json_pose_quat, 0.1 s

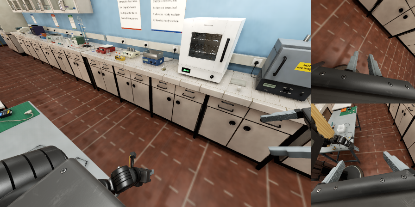R 467 -105 528, -8 80 -59, 99 10 1, 110. L 339 228 117, 62 -13 -77, 24 -91 34, 28. Base. Camera 123 46 790, 67 43 -61, 54 -84 0
{"right": {"position": [0.467, -0.105, 0.528], "rotation": [0.333, -0.597, -0.663, -0.305], "gripper": 0.110}, "left": {"position": [0.339, 0.228, 0.117], "rotation": [0.126, 0.926, 0.171, 0.313], "gripper": 0.028}, "base": [0.000, 0.000, 0.000]}

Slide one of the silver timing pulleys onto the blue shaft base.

{"right": {"position": [0.467, -0.105, 0.527]}, "left": {"position": [0.338, 0.285, 0.113], "rotation": [0.056, 0.938, 0.163, 0.300]}}
